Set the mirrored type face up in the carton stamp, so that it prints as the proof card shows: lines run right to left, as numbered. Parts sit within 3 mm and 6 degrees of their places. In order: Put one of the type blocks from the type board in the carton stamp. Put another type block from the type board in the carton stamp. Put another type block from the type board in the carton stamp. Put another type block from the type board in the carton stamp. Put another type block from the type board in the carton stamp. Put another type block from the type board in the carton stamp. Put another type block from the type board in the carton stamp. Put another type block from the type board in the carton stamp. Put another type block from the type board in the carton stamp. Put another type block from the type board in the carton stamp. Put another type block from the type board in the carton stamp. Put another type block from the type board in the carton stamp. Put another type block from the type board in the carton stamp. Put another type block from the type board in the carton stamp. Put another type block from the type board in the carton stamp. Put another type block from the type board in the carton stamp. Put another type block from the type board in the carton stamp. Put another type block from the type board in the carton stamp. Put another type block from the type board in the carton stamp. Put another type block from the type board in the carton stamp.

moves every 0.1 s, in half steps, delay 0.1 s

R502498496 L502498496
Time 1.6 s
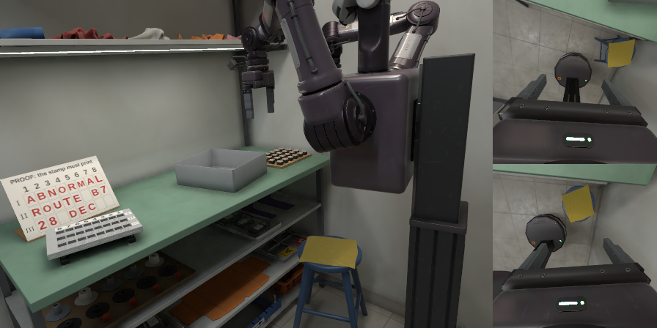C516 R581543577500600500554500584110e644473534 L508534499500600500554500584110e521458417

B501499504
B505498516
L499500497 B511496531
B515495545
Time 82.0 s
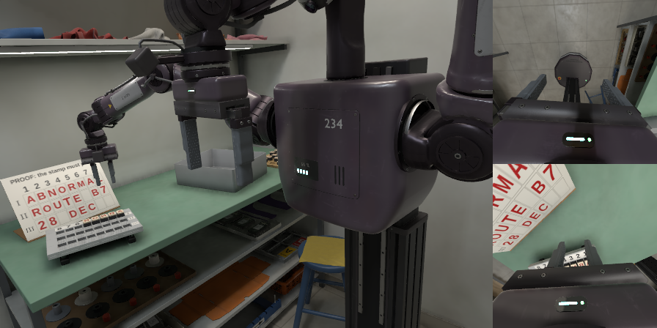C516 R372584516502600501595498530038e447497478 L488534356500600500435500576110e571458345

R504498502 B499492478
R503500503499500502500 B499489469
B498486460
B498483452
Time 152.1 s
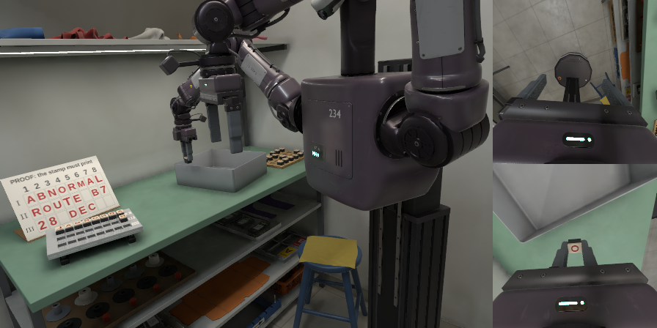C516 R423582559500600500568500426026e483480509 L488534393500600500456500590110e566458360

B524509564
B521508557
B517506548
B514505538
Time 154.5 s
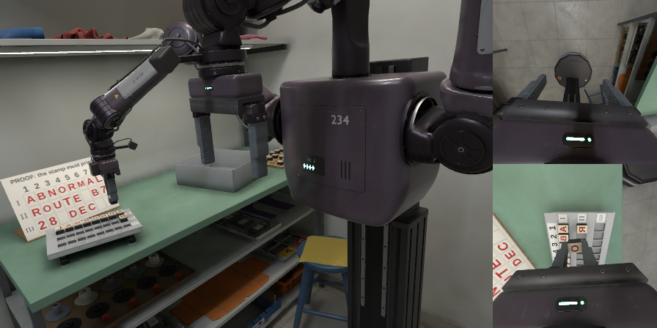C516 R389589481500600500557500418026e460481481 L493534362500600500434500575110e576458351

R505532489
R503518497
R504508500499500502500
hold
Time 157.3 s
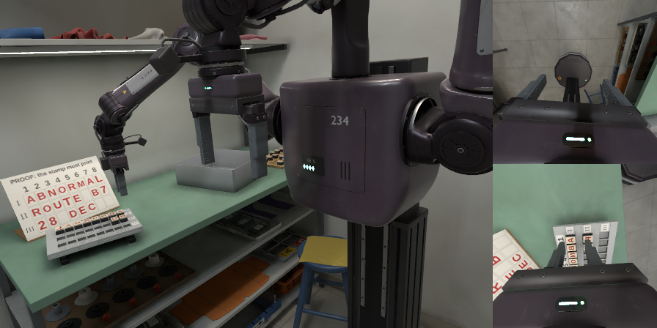C516 R395585495500600500554500416038e467479488 L493534362500600500434500575110e576458351

R523490559502472501500
R523492559502466501500
R523494561500466500500
R523498561500466500500
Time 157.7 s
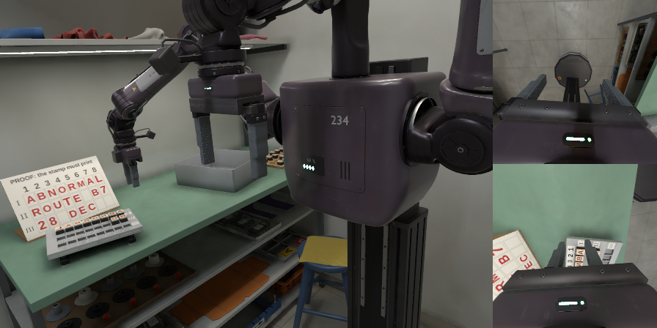C516 R399584508500600500573500431038e470477489 L493534362500600500434500575110e576458351

R523498561500466500500
R521498560500466500500
R521498560500466500500
R523498559500466500500
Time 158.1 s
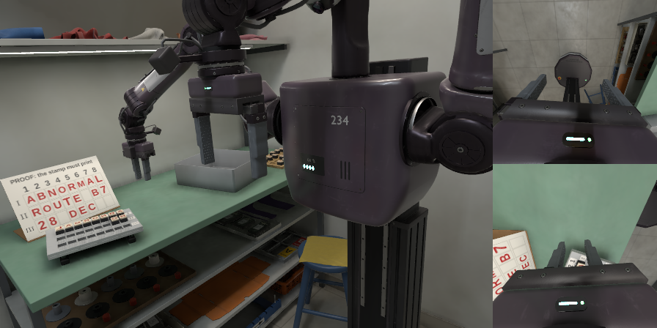C516 R403584522500600500588500453038e471477490 L493534362500600500434500575110e576458351

R523498557502466501500
R521498551502468501500
R516498542500468500500
R512498527500466500500
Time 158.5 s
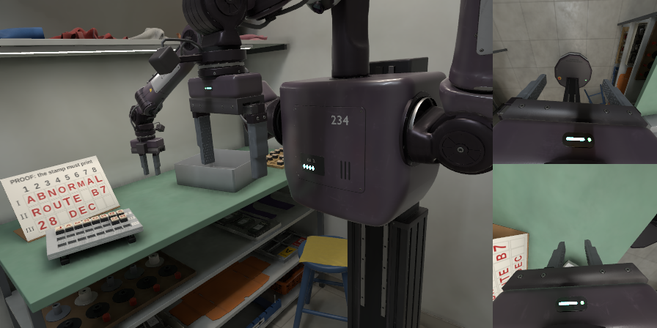C516 R407584533500600500597500477038e471479492 L493534362500600500434500575110e576458351

R510498518500468500500
R507498510500482500500
R504498502
hold
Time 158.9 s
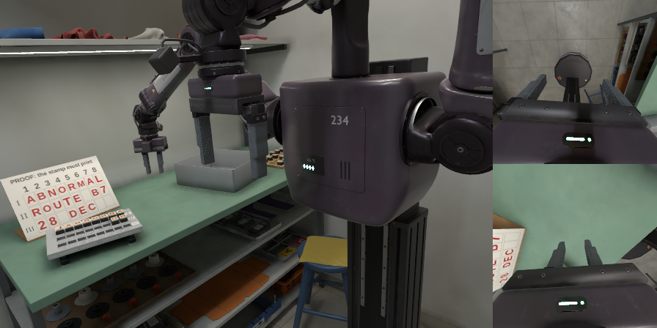C516 R408584536500600500600500492038e470479491 L493534362500600500434500575110e576458351

R503498499500500500500
hold
B498499494
B494497482
B490495469
B487493458
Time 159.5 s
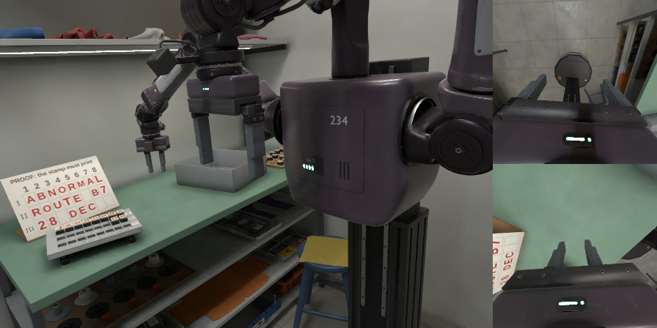C516 R413584542500600500599500489038e474479498 L491534365500600500437500578110e573458353

B484492448
B481491439
L503500497 B479490433
B478489429
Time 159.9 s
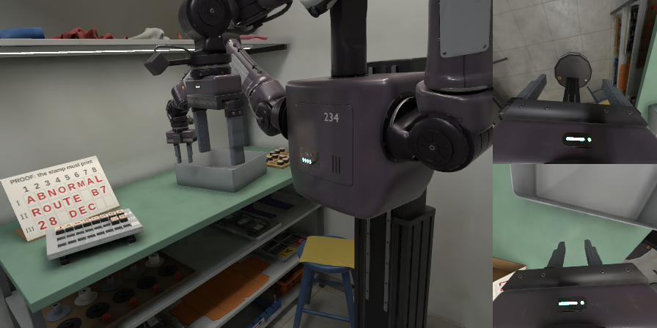C516 R439584575500600500596500472038e493479522 L486534387500600500451500587110e563458360

B477489427
B477489427
B478490428
B479490433
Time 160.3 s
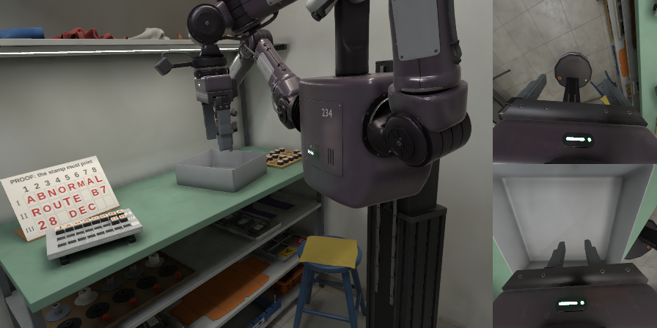C516 R481584609500600500587500451038e522479545 L484534415500600500472500596110e554458372

B481491440
R502496496 B484492448
B487494458
B491495469
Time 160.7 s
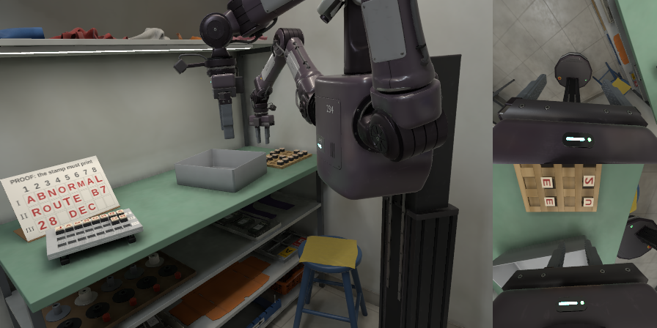C516 R519584629500600499577500436038e546479557 L488534437500600500490500599110e548458382

B495497481
hold
hold
hold
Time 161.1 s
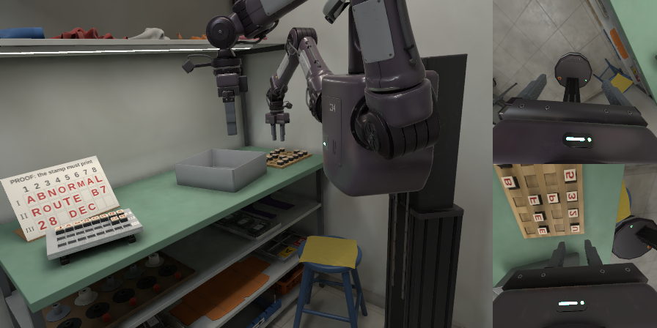C516 R529584632500600500574500432038e550479559 L489534443500600500494500600110e547458384

hold
hold
R510522502
R513548501
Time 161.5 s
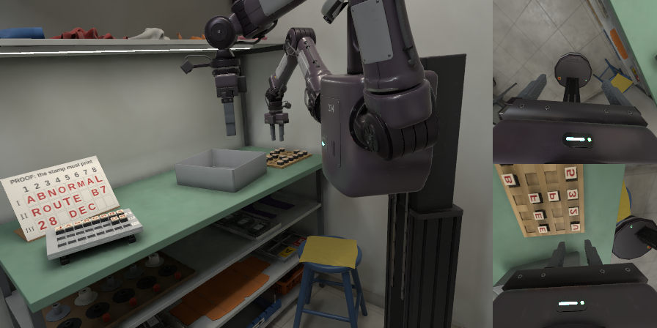C516 R529584632500600500574500433038e550480560 L489534443500600500494500600110e547458384

R509576500
R504590500502502501500
R503586499
R503568499
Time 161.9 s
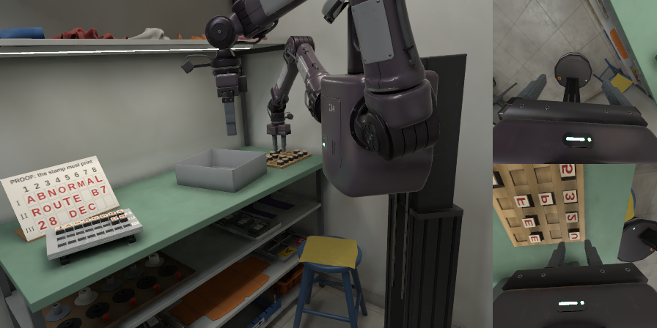C516 R531602633500600500573500432038e549489567 L489534443500600500494500600110e547458384

R503546497
R503526497
R501510498
hold
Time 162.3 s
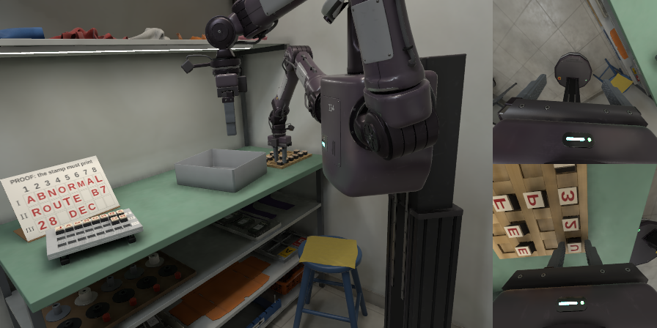C516 R531612633500600500573500432038e549494570 L489534443500600500494500600110e547458383

hold
R503496499500500500482
hold
hold
R502498496
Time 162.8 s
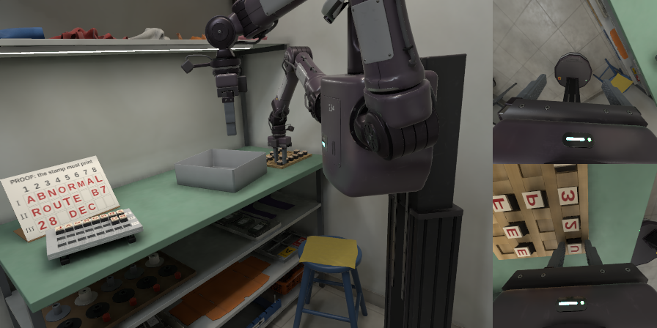C516 R531612633500600500573500432026e549494570 L489534443500600500494500600110e547458384

hold
hold
R502496496500500500493
R501484498500500500504
R501470498
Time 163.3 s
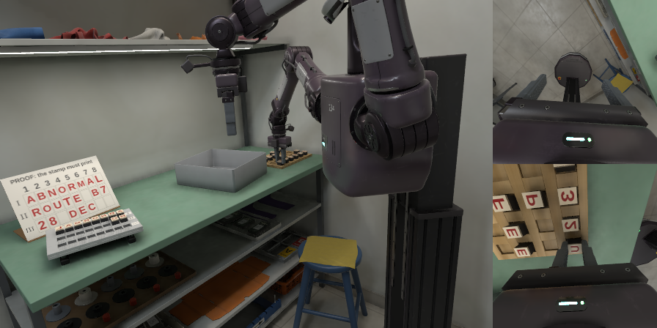C516 R531611633500600500573500432026e549493569 L489534443500600500494500600110e547458384

R502450496
R500434496
R494426493500504500500
R490424489499508502500
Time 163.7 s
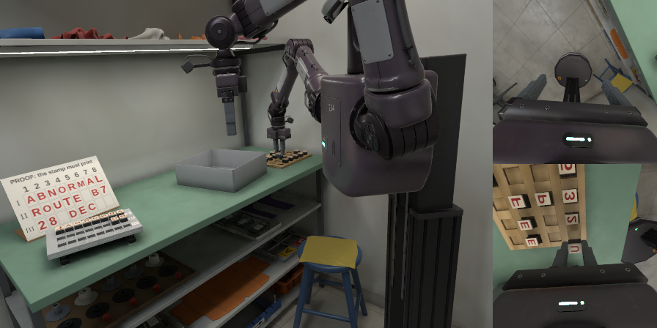C516 R530598632500600501572500431026e549485564 L489534443500600500494500600110e547458383

R480428482499512502500
R470436475500518500500
R457452465498524499500
R448468459498530499500
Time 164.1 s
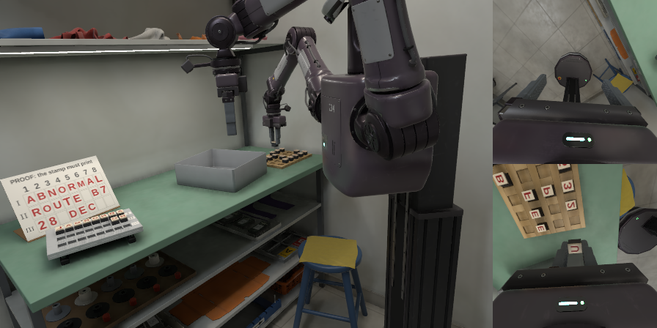C516 R523584627500600500562500422026e550477557 L489534443500600500494500600110e547458384

R443484456500532500500
R441494455500534500500
R447498458500532500500
R453496463500526500500
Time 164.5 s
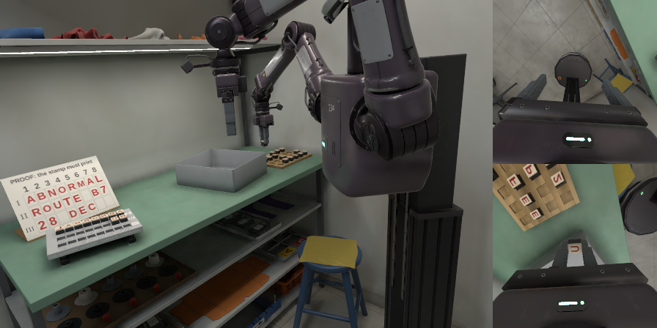C516 R510582618500600500540500409026e548475555 L489534443500600500494500600110e547458384

R466498473500518500500e501506507
R479498484501512503500e507508510
R493498492e502506505
R502498496500502500500e497504503
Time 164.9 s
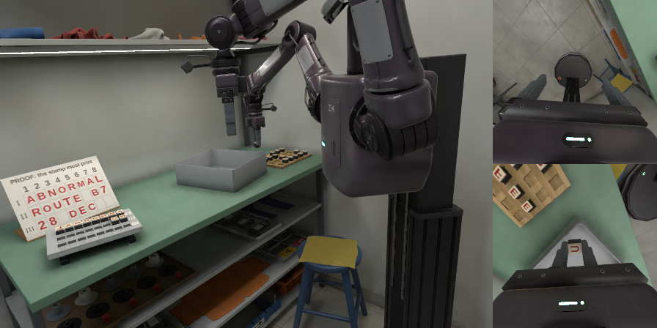C516 R504582614499600500531500405026e549475555 L489534443500600500494500600110e547458384

Re496504505
R502498496
hold
hold
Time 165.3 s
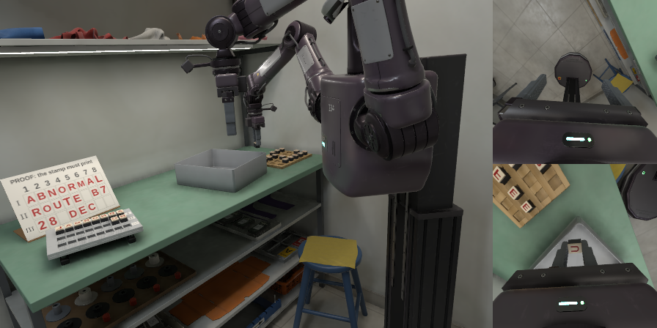C516 R504582614500600500531500405026e549475555 L489534443500600500494500600110e547458384

hold
B501501503
B505502512
B509504524
B514506536
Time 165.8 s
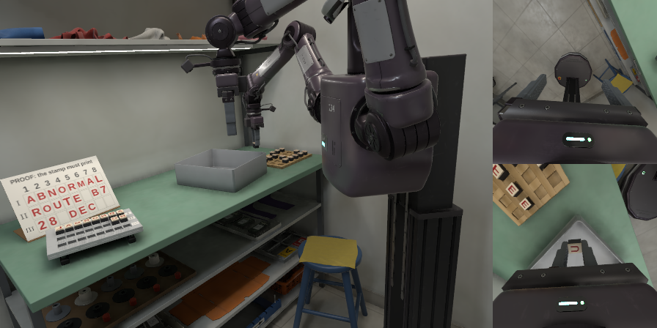C516 R499582611499600500533500406026e543475553 L488534440500600500492500600110e548458381

B518508546
B522510556
B524511563
B526512569
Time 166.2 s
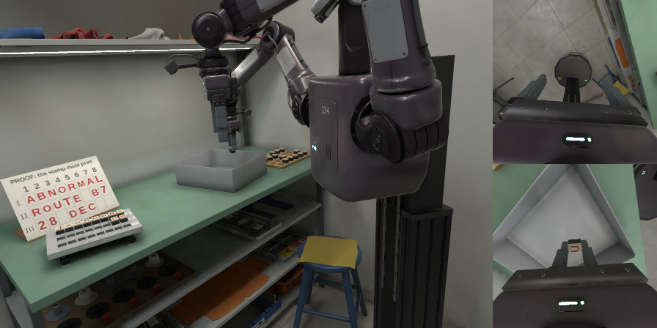C516 R467582592500600500547500412026e518475540 L482534421500600500477500597110e551458371

B527513573
B528514574
B528514573
B527513570
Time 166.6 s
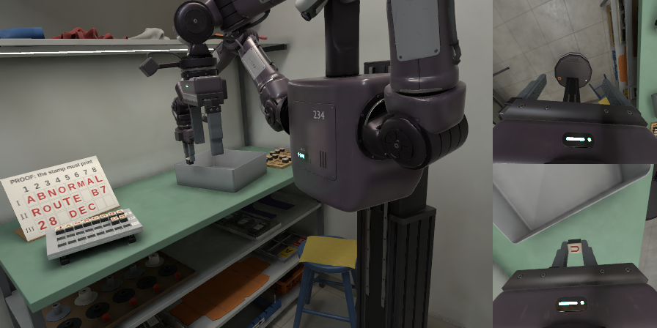C516 R422582550500600500568500427026e487475516 L480534388500600500453500588110e558458359

B524511565
B521510558
B519509549
B515507539
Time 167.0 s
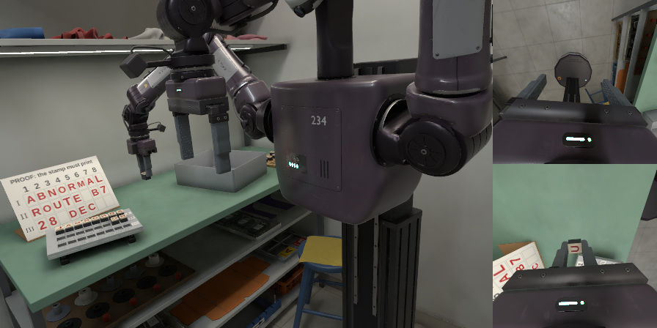C516 R397582513500600500580500440026e467475492 L483534365500600500437500578110e566458351

B511505529
B506502517
hold
hold
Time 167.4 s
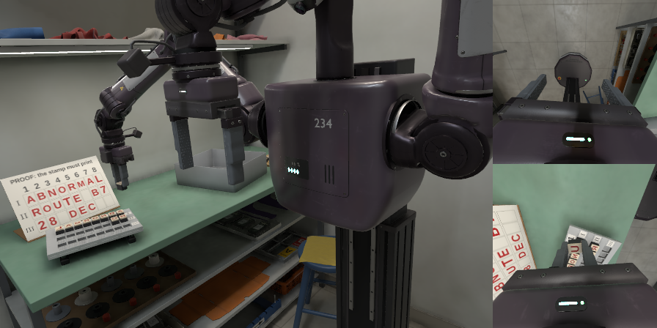C516 R390582500500600500584500445026e462475483 L485534357500600500433500574110e568458349

hold
hold
hold
hold
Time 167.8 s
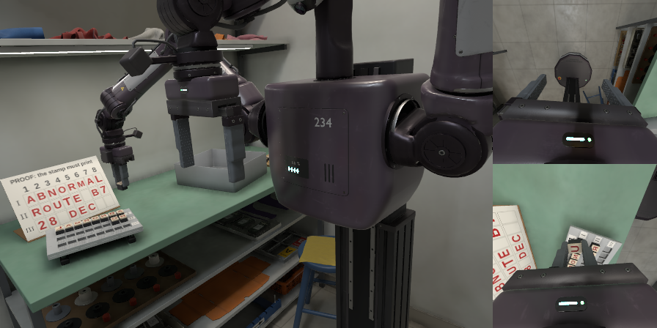C516 R390582501500600500584500445026e462475484 L485534358500600500433500574110e568458349

hold
hold
R500498487500508500500e495506506
R496498465500516500500e495510511
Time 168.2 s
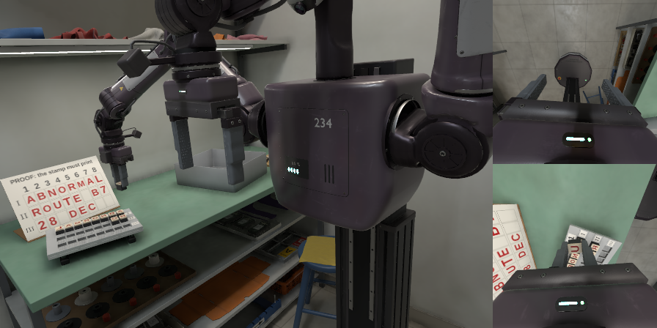C516 R390582501500600500583500444026e462476484 L485534358500600500433500574110e568458349

R490500445500526500500e489512504
R486506430500534500500
R485516423500536500500
R485528427500534500500
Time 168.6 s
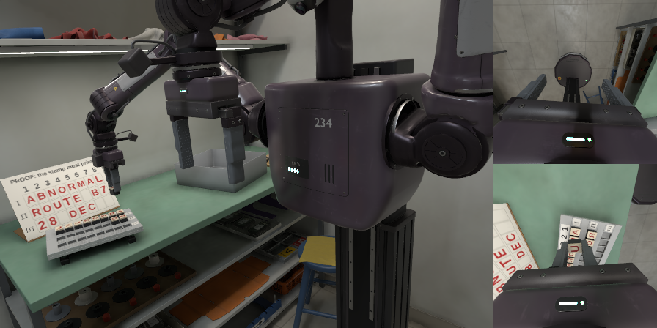C516 R387584487500600500569500428026e459478484 L485534358500600500433500574110e568458349

R488542444500526500500
R493550462500518500500
R498542479499510502500
R502526492499504502500
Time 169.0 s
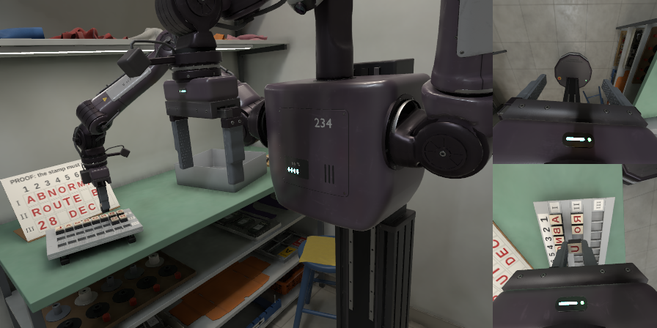C516 R384594476501600500555500416026e452484484 L485534358500600500433500574110e568458349

R503512497
hold
hold
hold
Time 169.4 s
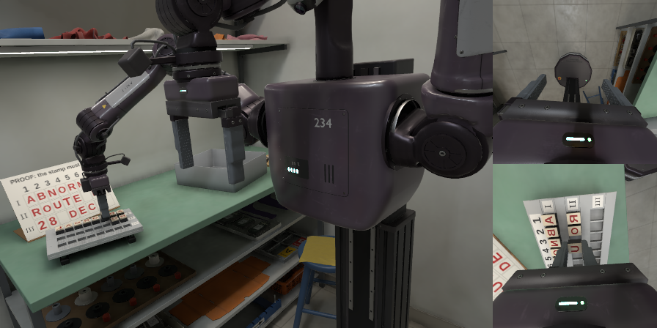C516 R384596475500600500554500416026e452485485 L485534358500600500433500574110e568458349

R504510502
R506524501
R506526501
R504522500
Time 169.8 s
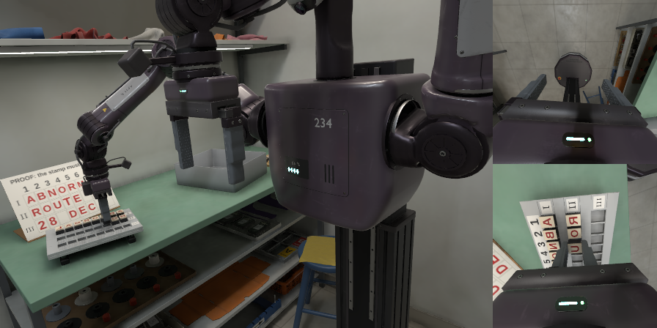C516 R385601476500600500554500416026e450488485 L485534358500600500433500574110e568458349

R503516499
R502512501500500500512
R504512502
hold
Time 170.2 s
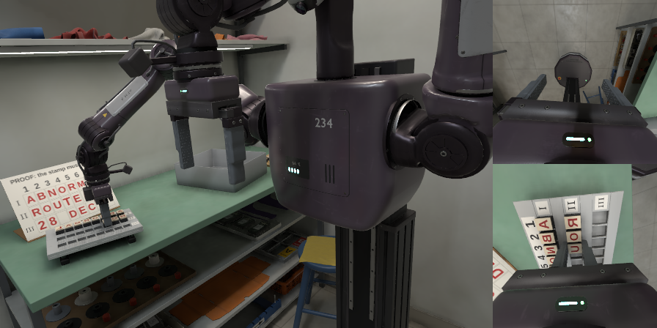C516 R385604475500600500554500416029e449489485 L485534358500600500433500574110e568458349

hold
hold
R503496499
hold
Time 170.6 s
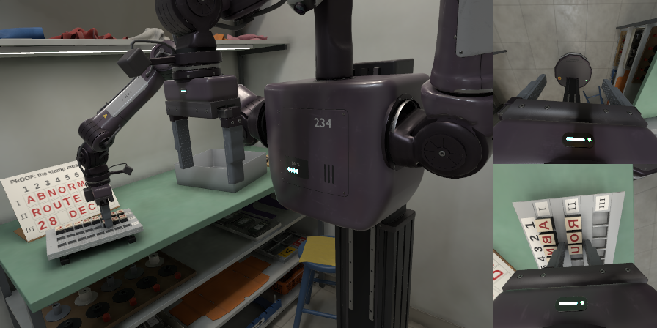C516 R385604476500600500554500416038e449489485 L485534358500600500433500574110e568458349

hold
hold
R503484499
R504468502
R503450508
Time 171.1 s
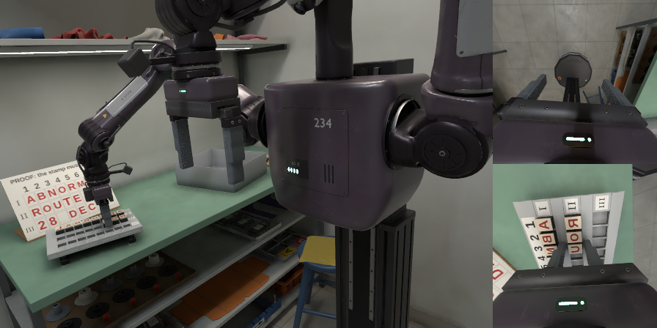C516 R385602476500600500554500416038e450488485 L485534358500600500433500574110e568458349

R501438516
R500440533
R501450551
R499462565
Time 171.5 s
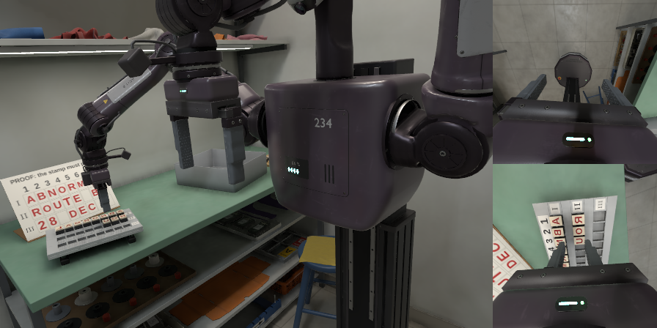C516 R384590481500600500554500416038e455482485 L485534358500600500433500574110e568458349

R496472571500498500500
R497480573500484500500
R499486574502470501500
R498492576502464501500
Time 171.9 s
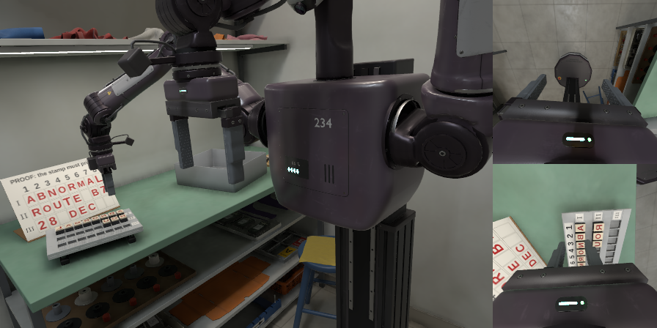C516 R383585497500600500561500421038e457482486 L485534358500600500433500574110e568458349

R496494575500462500500
R496498575500462500500
R498500576500464500500
R499498574500464500500
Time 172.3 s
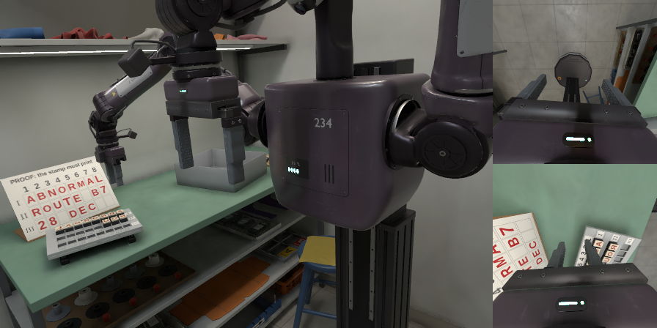C516 R382584514500600500581500442038e454485487 L485534358500600500433500574110e568458349

R499496574501462503500
R499498574501462503500
R498498576500464500500
R498498576500464500500
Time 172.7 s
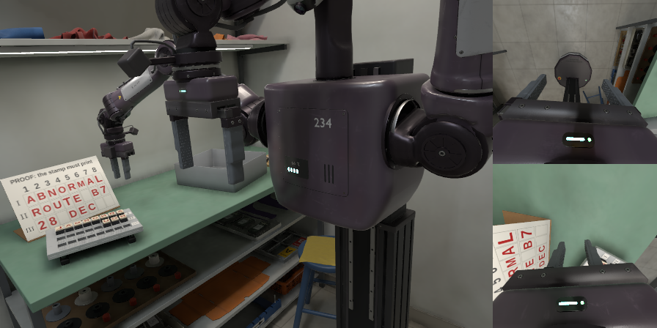C516 R381584531500600500595500468038e451491490 L485534358500600500433500574110e568458349

R497500573500464500500
R497498569502462501500
R499498559502462501500
R501498542499464502500
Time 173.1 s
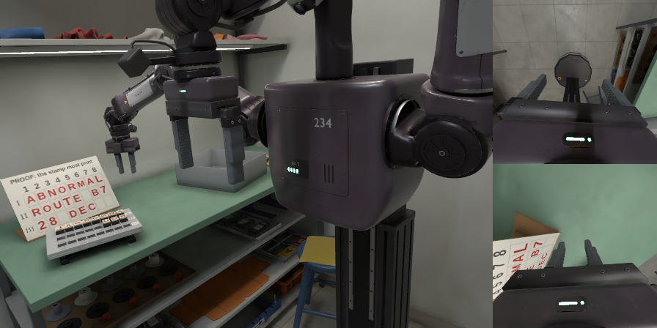C516 R379584547500600500600500496038e448502495 L485534358500600500433500574110e568458349

R503498528499468502500
R503496512500480500500
hold
hold
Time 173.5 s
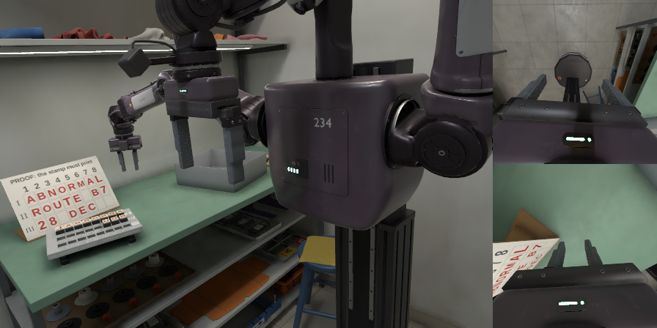C516 R379584553500600499599500516038e448507497 L485534358500600500433500574110e568458349

hold
hold
hold
B500499498
B498497491
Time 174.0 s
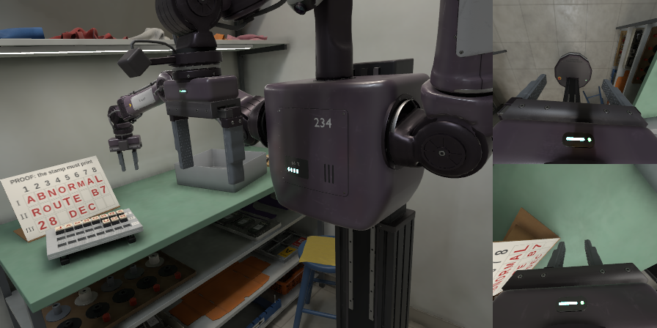C516 R379584553500600500599500516038e448506498 L485534358500600500433500574110e568458349

B496494480
B495491470
B493488461
B491486452
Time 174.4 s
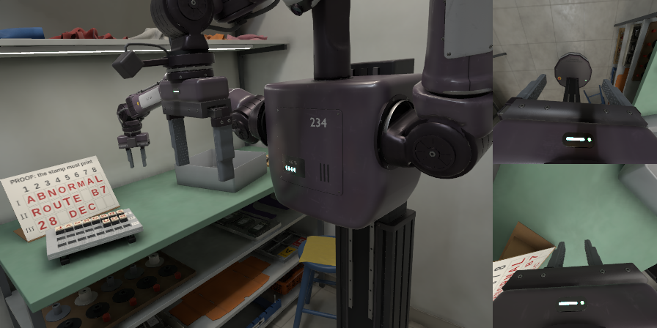C516 R388584568500600500600500509038e454507511 L480534366500600500438500579110e561458352

B490484444
B489482438
B488481433
B487480428
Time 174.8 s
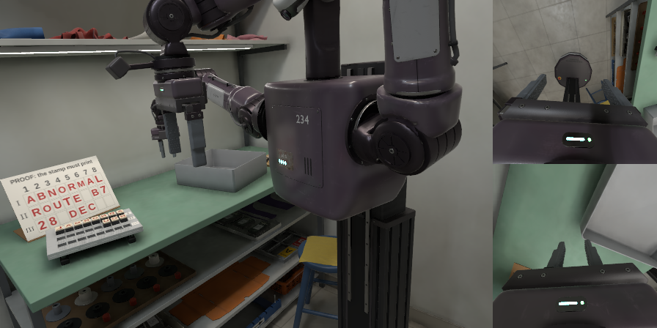C516 R416584604500600499600500490038e471507537 L470534389500600500454500589110e546458361

B486479425
B486478423
B486478423
B486478424
